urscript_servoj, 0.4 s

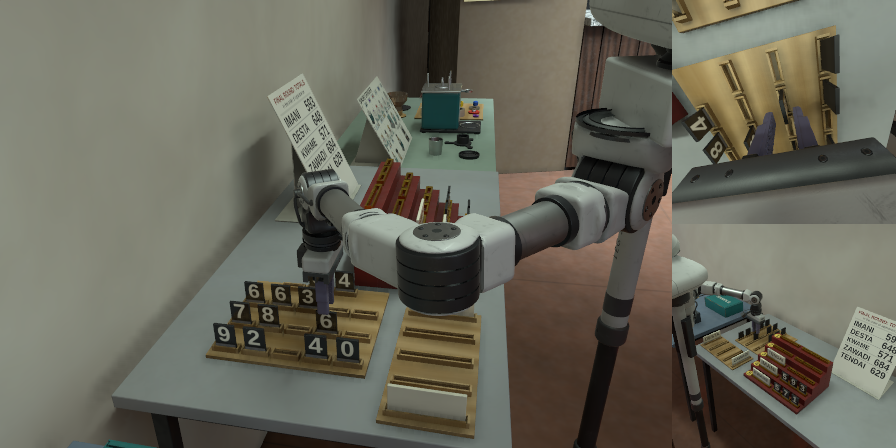R joints -42 91 95 114 92 85 122, 678 -113 84, 1 0 -100, 23 97 1, 26. Torso joints 636. Base. Camera 627 780 664, 3 -90 -43, -100 -1 -4
servoj([-0.7350, 1.5868, 1.6599, 1.9840, 1.5984, 1.4854, 2.1214])
rq_move(195)
set_torso([0.636])
set_base([0.000, 0.000, 0.0000])

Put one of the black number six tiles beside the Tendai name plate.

servoj([-0.7317, 1.5362, 1.6992, 1.9730, 1.6591, 1.4692, 2.1228])
rq_move(220)
set_torso([0.638])
